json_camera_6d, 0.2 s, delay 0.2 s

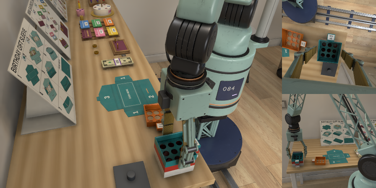R 103 151 699, -1 78 62, 28 60 -75, 116. Camera 1387, 1 -78 -62
{"arm": {"position": [0.103, 0.151, 0.699], "rotation": [0.961, -0.167, 0.221, 0.277, 0.599, -0.752], "gripper": 0.116}}

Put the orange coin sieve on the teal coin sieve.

{"arm": {"position": [0.096, 0.097, 0.698], "rotation": [0.870, -0.303, 0.390, 0.493, 0.549, -0.675], "gripper": 0.116}}
